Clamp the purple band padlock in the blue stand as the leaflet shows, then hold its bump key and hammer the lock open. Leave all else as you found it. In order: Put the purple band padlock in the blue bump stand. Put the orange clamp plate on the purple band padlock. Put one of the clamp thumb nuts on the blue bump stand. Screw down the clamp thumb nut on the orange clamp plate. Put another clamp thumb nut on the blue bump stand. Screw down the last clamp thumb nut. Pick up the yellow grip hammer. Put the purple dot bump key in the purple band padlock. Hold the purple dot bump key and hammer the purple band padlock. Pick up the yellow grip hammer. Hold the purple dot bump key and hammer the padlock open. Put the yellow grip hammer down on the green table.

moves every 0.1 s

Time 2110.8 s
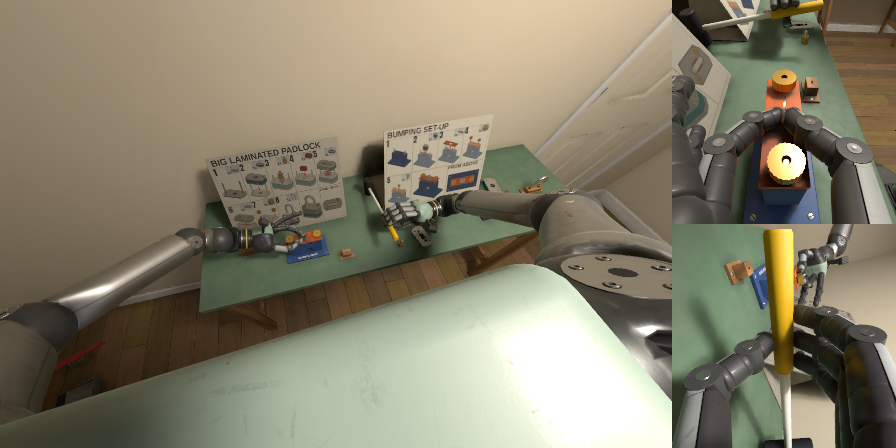C558 R547663353403508475488402514011t500484645i523514647m500513647r477513646e611588309 L472661337593531520520503402000t500507644i523422645m500494646r477422645e381596259 E484558

R504474466502499509500i500486494r500488495
R503478460505497504500
R502479459506497503500
R502482463505498502500
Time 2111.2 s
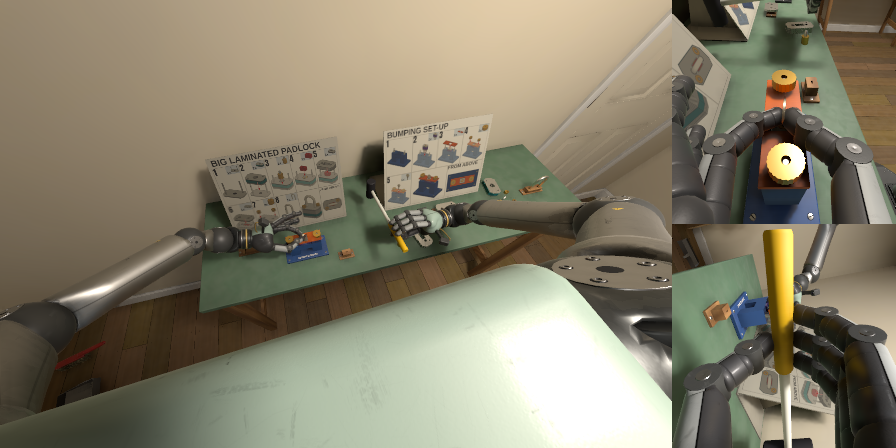C558 R549653337404500473497400509011t500484645i523514647m500513647r477513646e623581300 L472661337593531520520503402000t500507644i523422645m500494646r477422645e381596259 E484558

R502484468505498501500
R502486471504497501500
R501488475504498501500
R501490478503498501500
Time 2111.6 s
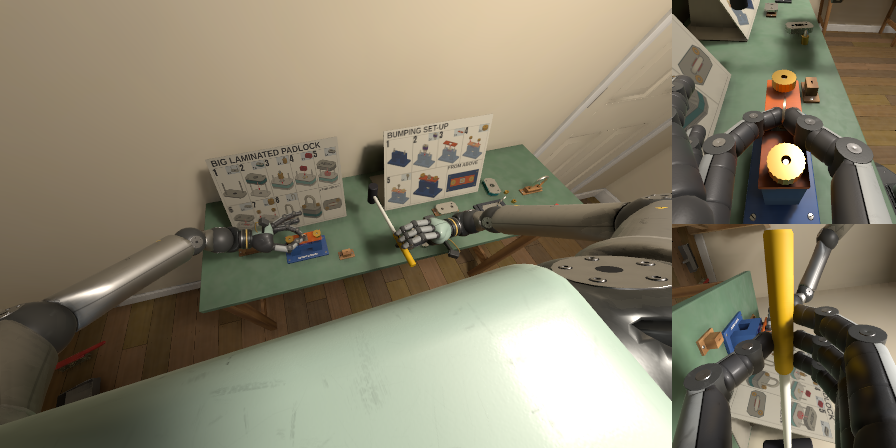C558 R550647325404501470498400503011t500484645i523514647m500513647r477513646e630572295 L472661337593531520520503402000t500507644i523422645m500494646r477422645e381596259 E484558

R501491482502498501500
R500493486502499501500
R500495491
hold
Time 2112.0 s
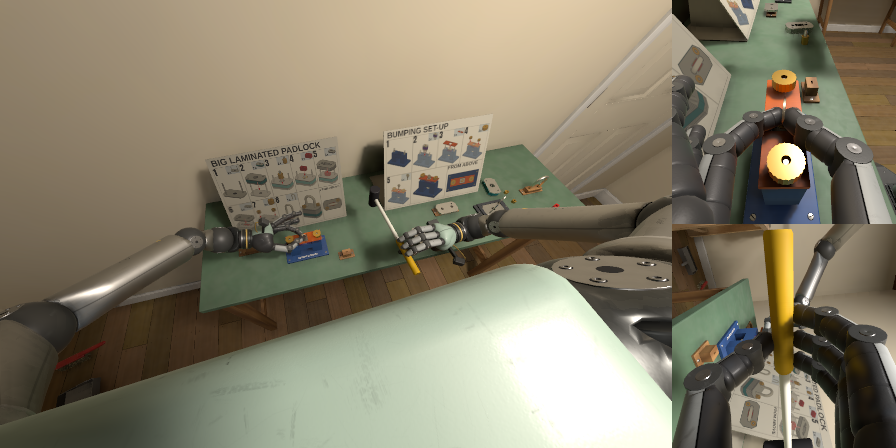C558 R550644319405500469499400501011t500484645i523514647m500513647r477513646e632569293 L472661337593531520520503402000t500507644i523422645m500494646r477422645e381596259 E484558

Lt500482490m500532478
hold
R498499498
R491499494502499501500
